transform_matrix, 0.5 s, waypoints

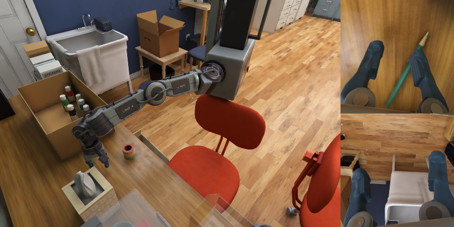R 429 -242 390, 0 0 -100, 0 100 0, 72. L 286 672 37, -15 9 -98, 54 84 -1, 33. Base. Camera -154 938 691, 35 -67 -66, -89 -46 0
right matrix: -1.000 0.000 0.000 0.429 0.000 1.000 0.000 -0.242 0.000 0.000 -1.000 0.390; gripper: 0.072
left matrix: -0.827 0.542 -0.151 0.286 0.534 0.840 0.089 0.672 0.175 -0.007 -0.985 0.037; gripper: 0.033
base: 0.000 0.000 0.000

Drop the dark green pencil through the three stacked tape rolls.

right matrix: -1.000 -0.001 0.000 0.429 -0.001 1.000 0.000 -0.242 0.000 0.000 -1.000 0.390
left matrix: -0.828 0.542 -0.146 0.294 0.534 0.840 0.092 0.673 0.172 -0.001 -0.985 0.036; gripper: 0.036
